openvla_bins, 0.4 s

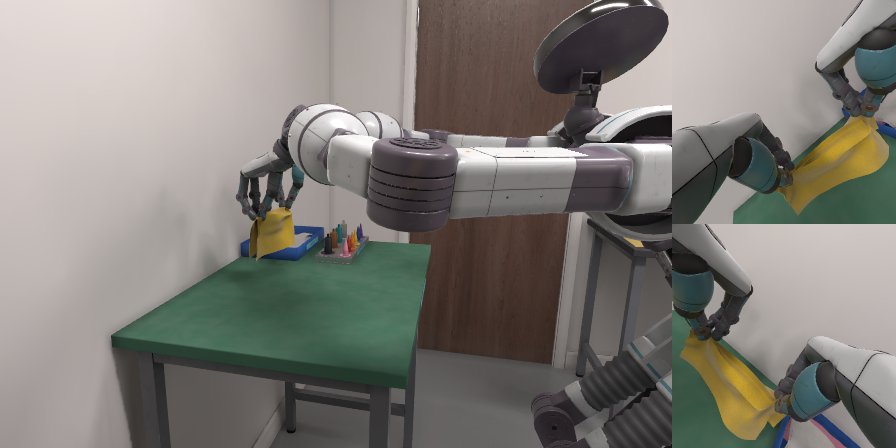R -150 -65 1275, -14 96 24, -99 -15 4, 0, tips 21 46 154, 30 61 154, 6 61 155. L -193 -29 1107, -14 96 25, 90 22 -37, 0, tips 22 -50 154, 32 -66 156, 6 -63 154. Base. Camera 413, 0 -98 -21

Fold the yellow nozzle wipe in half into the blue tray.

128 128 128 128 128 128 0 128 128 128 128 128 128 128 128 128 128 128 128 128 128 128 1 128 128 128 128 128 128 128 128 128 128 128 128
